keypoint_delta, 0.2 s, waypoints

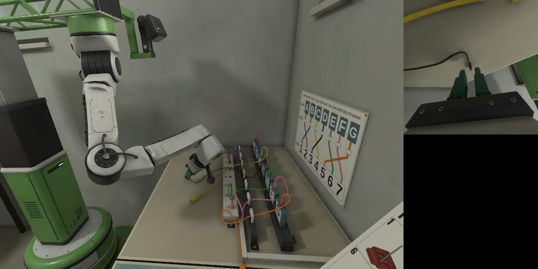R -79 465 726, -43 76 49, -75 0 -66, 20. Base. Camera 514, -2 36 93, 100 6 0

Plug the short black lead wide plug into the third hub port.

R500501498500498503500498504 B500500500
